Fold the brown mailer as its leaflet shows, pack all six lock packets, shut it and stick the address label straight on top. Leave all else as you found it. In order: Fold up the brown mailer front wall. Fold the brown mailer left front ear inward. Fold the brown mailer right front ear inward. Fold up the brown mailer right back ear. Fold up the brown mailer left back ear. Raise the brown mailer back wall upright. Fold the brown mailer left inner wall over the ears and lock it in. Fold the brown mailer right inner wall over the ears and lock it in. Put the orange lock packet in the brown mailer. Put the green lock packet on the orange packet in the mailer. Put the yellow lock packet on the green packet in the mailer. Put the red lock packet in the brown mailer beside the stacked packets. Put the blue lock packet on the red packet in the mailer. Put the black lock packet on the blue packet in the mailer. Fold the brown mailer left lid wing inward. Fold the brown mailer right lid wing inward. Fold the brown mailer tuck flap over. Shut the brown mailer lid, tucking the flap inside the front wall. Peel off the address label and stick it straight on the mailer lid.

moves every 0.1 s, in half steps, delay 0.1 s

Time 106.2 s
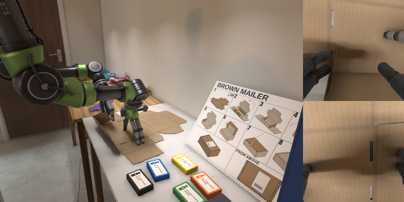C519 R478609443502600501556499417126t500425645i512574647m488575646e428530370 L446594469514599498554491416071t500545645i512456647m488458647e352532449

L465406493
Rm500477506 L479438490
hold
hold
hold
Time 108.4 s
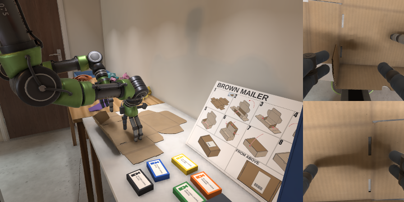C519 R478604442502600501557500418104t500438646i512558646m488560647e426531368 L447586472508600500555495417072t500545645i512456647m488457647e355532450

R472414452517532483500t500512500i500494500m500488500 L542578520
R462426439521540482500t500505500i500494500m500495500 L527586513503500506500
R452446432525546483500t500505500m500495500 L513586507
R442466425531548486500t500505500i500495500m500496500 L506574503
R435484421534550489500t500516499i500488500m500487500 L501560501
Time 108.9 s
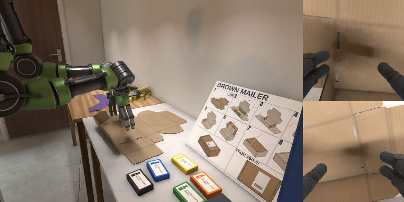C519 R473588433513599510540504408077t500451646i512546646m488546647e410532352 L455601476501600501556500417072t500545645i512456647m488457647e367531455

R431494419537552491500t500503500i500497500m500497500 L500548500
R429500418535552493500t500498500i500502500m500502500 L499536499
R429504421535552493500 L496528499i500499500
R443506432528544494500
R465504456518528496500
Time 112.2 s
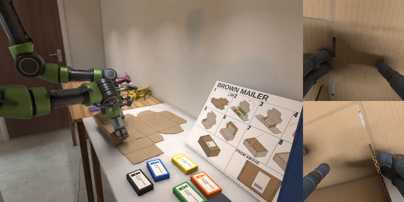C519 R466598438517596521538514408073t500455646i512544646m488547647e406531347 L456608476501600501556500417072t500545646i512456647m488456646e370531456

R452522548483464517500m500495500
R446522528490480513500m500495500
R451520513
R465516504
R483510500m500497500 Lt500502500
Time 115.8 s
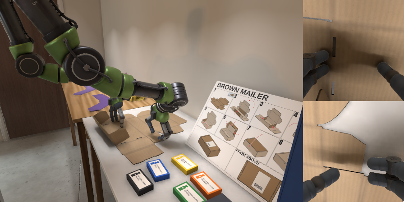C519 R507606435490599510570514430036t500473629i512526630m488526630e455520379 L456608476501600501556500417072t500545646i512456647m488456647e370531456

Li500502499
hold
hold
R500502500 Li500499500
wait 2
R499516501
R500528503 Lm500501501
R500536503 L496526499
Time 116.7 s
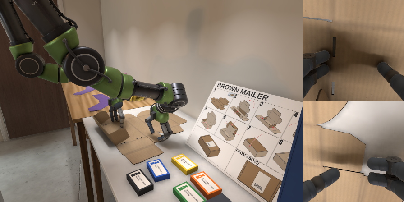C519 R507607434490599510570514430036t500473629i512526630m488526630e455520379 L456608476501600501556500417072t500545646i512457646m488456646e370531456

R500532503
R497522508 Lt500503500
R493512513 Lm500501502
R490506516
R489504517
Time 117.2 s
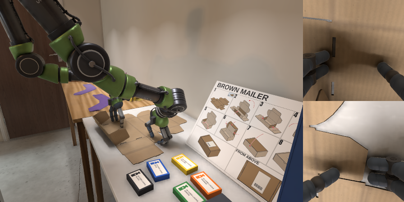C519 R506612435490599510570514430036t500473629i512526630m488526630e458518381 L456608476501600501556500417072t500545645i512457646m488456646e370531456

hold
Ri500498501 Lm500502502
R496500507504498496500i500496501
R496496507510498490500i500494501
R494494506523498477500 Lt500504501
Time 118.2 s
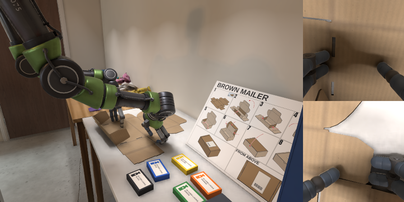C519 R505611438513594533573513433039t500473630i512531633m488527630e441527371 L456608476501600501556500417071t500544645i512457646m488455646e370531456

R499492516532526462500i500487495m500498500 Lm500503502
R499492521517552477500i500487495
R500488525504570496500i500487495
R501488527494572514500i500487495
R501484530483550540500i500487495 Lm500503501
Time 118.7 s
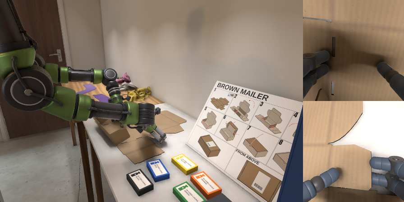C519 R507609440543579543561511421037t500473630i512529631m488526631e425531363 L456608476501600502557501418071t500544646i512457646m488456647e370531456

R499478533473522561500i500487496 Lt500505500
R487474538470492566500i500486496
R473472541470470561500 Lt500506500
R459470547476464550500i500487498 Lm500505501
R449472557482466538500i500487500
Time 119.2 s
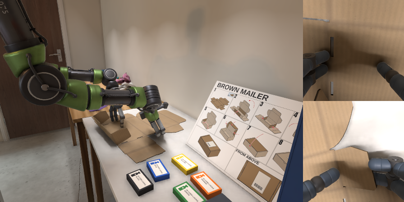C519 R506604444521595524544513411037t500473630i512527627m488527632e434529370 L456608476501600502557501418072t500544645i512457646m488454646e370531456

R444486568487476527500i500488502m500497498 Lm500507501
R452492574494486514500i500494502m500499500 Lm500507502
R455506568500494508500i500499502m500501500
R458522562506498506500i500502502 Li500499501
R465534552508498506500i500504502
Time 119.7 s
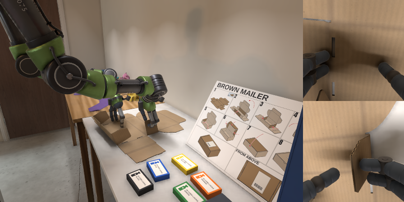C519 R496601456501598518555515418030t500473630i512516629m488525630e441526379 L456608477501600501557500418073t500546645i512457646m488456646e369531456

R472542542508500506500i500505501 L496522496
R482542530507500504500i500505501 L496502496
R487538521i500506500 L496480496
R492526511 L496476496
Lt500496500i500502500m500503500
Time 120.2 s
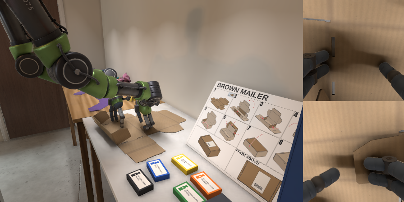C519 R491608465497597522555520419034t500473630i512523631m488526630e444524384 L456608476501600502556501417076t500549646i512456647m488457648e369531456

R494506497m500501502 Lt500488499i500507499m500504498
Ri500501500 Lt500498500i500500499m500496499
Rm500502503 L499496499t500497500i500502500m500499499
Lt500503500i500496500m500495500
R497502497m500503504 L501496501t500497495i500502494m500501494
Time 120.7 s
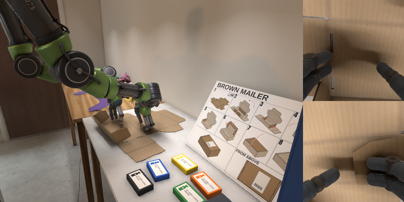C519 R491609465498597523555520419035t500473630i512526631m488524629e444523384 L456605476502600501556500417068t500544646i512459646m488459647e368531455

R504480499497496500500 L501486507t500489484i500510484m500509484
R513456493494492497500 L500474517t500489485i500511485m500510485
R528438475492494494500m500504503 L501472533496504499500t500489489i500510490m500510490
R540432452490496493500 L503478545493508499500t500499500i500499500m500499500
R545430435489500492500 L503488554492512497500t500493497i500505498m500505498
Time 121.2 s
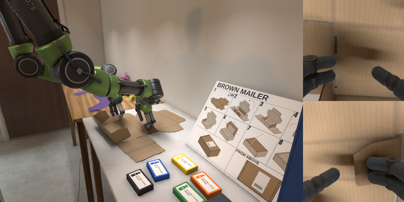C519 R492605465498598521558518420036t500473630i512526631m488527632e444524384 L456602478502600501555500417046t500532631i512470631m488469632e368531456

R537432435489500492500m500499498 L503494559492512497500t500496499i500504499m500504499
R487446451487502493500m500498498 L503498562493512496500t500494495i500504497m500504496
R426468469484502496500m500498498 L503500562494510497500t500499500i500501500m500502500
R377486485483502497500 L503500562494510497500
R357500493483500497500 L503500562493510499500i500500501
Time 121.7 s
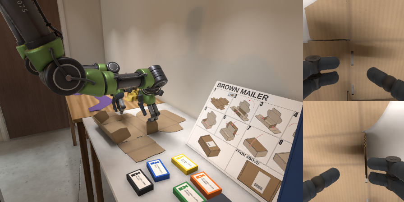C519 R495593454503599513558509419036t500473630i512526631m488527631e438527377 L457601489504600495549494413035t500526628i512474630m488474630e374529462

R367530494486500497500 L503500562492512497500
R391564496490500499500 L503502562492512497500
R429592497 L504506561492512497500
R462604499497500500500 L504512558494510497500
R486596497 L504526547
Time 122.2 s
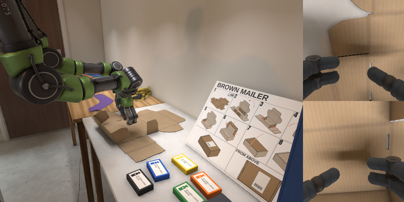C519 R472600453505600504558500418036t500473630i512526631m488526631e425531370 L458601502505599489542488410036t500527630i512474631m488474631e382525472

R494580497 L501536530499504499500
R497550497 L500532514
R497526497
Rt500498502
hold
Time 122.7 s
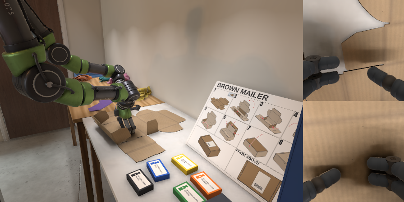C519 R470612454505600504558500418034t500475628i512526630m488527629e427530372 L458606508506599487539486409036t500527630i512474631m488474631e388521479

Rm500499502
Rt500497504
Rm500499503 L500502500
R499524493t500499502i500499500m500500502 L503514500
R499528493t500502501i500497500m500498501 L504528501
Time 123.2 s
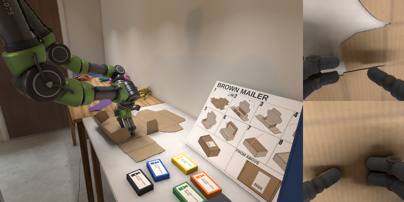C519 R470612454504600504558501419034t500475628i512526630m488527629e427530372 L458607508506599487539486409036t500527630i512474631m488474631e388521479

Rt500502500i500497499 L506534500
L504532499
Rt500502501 L506520494
Rm500498502 L508510489
Ri500499501 L511504483
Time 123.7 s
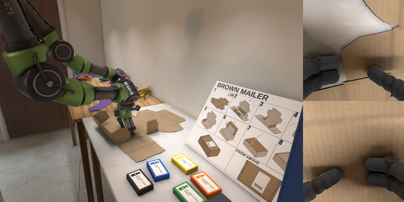C519 R470613454504600504558501419032t500476626i512523629m488526628e427530373 L459612508506599487539486409036t500527630i512474630m488474630e392518482

L510504482
L508504486
hold
L504500493500500494500i500504500
L504496493504500487500i500505500
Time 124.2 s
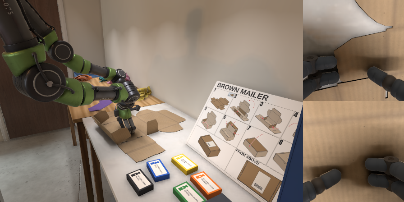C519 R470613454504600504558501419031t500476626i512523629m488526628e427530373 L460612506506599488539487409038t500527630i512470630m488474631e392518480

L503494494511502472500i500506500
L503492494518502453500i500508500
Ri500500501m500499502 L501492493525502438500i500509499
L501492493531500426500i500509498
Rt500500502 L501492493531500426500i500510497
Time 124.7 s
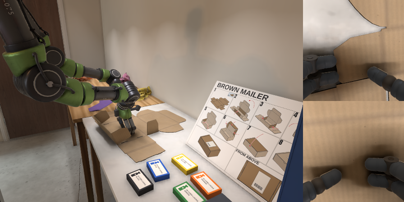C519 R470613454504600504558501418031t500476626i512523629m488525628e427530373 L461611506526597496536487408038t500527630i512470633m488474631e381525472

L504494493530496434500i500511496
L511492492523474455500i500511496
L520490491514448477500i500511496
Ri500501501 L523488491503430497500i500511496
L525486491490428510500i500512496
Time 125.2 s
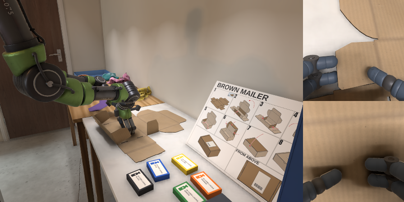C519 R470613454505600504558501418031t500476626i512523629m488525627e427530373 L463609506558579517542489410037t500527630i512471632m488474631e366531460

L527482490470450530500
L528478486453478547500i500512496m500501499
L528472475449508554500
L524470462455528551500
R496524493499500501500m500500503 L525466446465536541500
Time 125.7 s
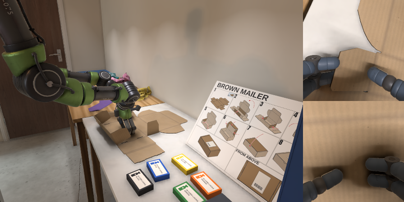C519 R470613454505600504558500418029t500478625i512524628m488525627e428530373 L467606505536592517568487428036t500527630i512475629m488473631e369530460

Rt500496504 L530468436473534533500
Ri500501502m500501503 L540482424480524520500i500509501
Rt500495504 L545500418486514511500i500508503m500502499
L551508429490506501500i500503503m500501500
Rt500495504 L544522436493502499500i500500503m500500501
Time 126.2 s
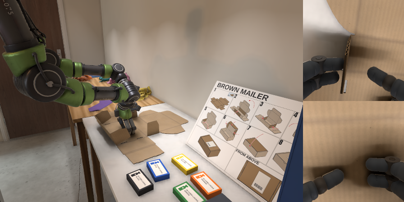C519 R470613453504600504557501418028t500479625i512524628m488525627e428530373 L473601493518598495556486419032t500527630i512481628m488474630e383526467

L535534448493502496500i500498502m500499500
L528540458492502494500i500496501
L520542469i500496501
L514538480496500496500i500495500
L506528489i500496500m500501500
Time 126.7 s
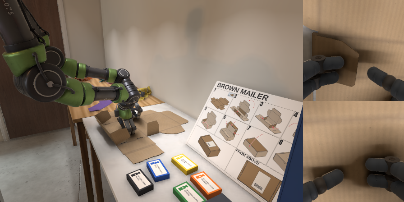C519 R470613453504600504557501418028t500479625i512524628m488525627e428530373 L480607483519598490555481419034t500527630i512479631m488473630e389524467

hold
Li500498500
Lm500500503
hold
hold
L504484501501504504500t500495500i500505500m500504502
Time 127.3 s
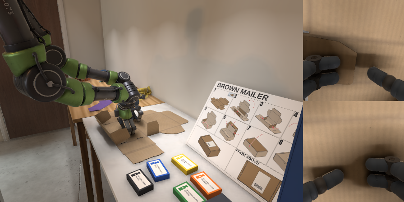C519 R470613453504600504557501418028t500479625i512524628m488525627e428530373 L481609482520597489555480419036t500527630i512474631m488474629e390523467

L504466507504506507500
L496454521506508511500t500495500i500505500m500504501
L482454538509506514500t500495500i500505500m500505500
L468468555510502518500t500495500i500505500m500505500
L462484561511502520500t500495500i500505500m500505500
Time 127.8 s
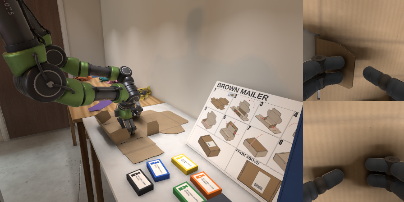C519 R470613453504600504557501418028t500479625i512524628m488525627e427530373 L480603485514599492552486416023t500520630i512481631m488480631e390523467

L463500559513500518500t500495500i500505500m500505500
L469510551511500517500t500495500i500505500m500505500
L479514535510500513500t500495500i500505500m500505500
L486512523508500508500t500495500i500505500m500505500
L494508511t500495500i500505500m500505500
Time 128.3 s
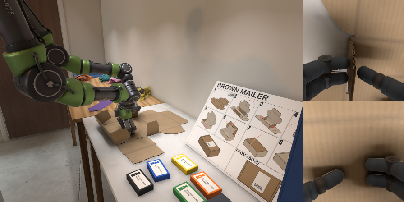C519 R470613453504600504557501418028t500479625i512524628m488525627e427530373 L473603495503600499553498415009t500513630i512488631m488487631e391522470

Lt500495500i500505500m500505500
Lt500495500i500505500m500505500
Lt500500499i500501500m500505500
L496500499503500497500t500497497i500503498m500502498
L494498497506500492500t500490493i500508495m500506495
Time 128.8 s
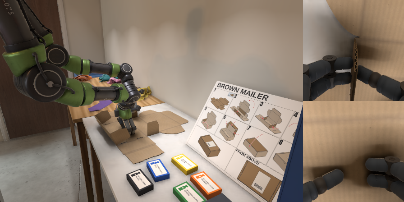C519 R470613453504600504557501418028t500479625i512524628m488525627e428530373 L473604496502600501553500415000t500509630i512492631m488492631e391522470

L490494493513500482500t500484488i500512492m500510492
L484492490520500469500t500484488i500512492m500511493
L480490486527500456500i500513492m500512493
L473488482532500445500
L469492477538500436500
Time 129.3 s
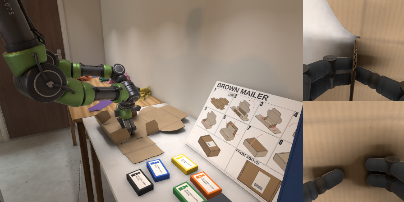C519 R470613453504600504557501418028t500479625i512524628m488525627e427530373 L471603496519597512553500415000t500507628i512492630m488492630e381527464

L466496475542502432500
L463502475542502432500
L463508475541500433500
L467516479535500445500
R494516494 L472520483527498459500
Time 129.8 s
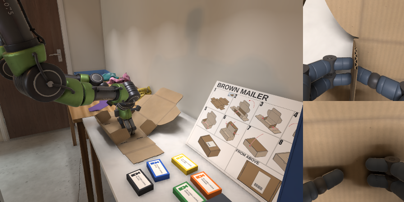C519 R470613453504600504557501418028t500479625i512524628m488525627e428530373 L467601492558573536553500415000t500507628i512492631m488492630e356532450

R497480492499502501500 L480520489516500476500
R501436490499504501500
R511396486500508500500
R528372483500510497500t500498501i500501501m500500501
R554388469 L493518493500500500500
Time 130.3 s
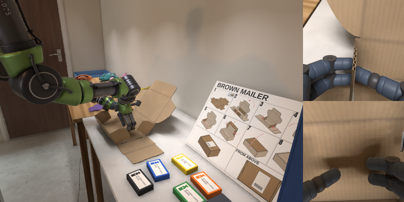C519 R471604452504600503556501417034t500474629i512525630m488526630e426531371 L465601492568560543553500415000t500506627i512492630m488492629e348532446

R582410458500504497500
R609440448501502496500
R616460446
R589478459
L494516494
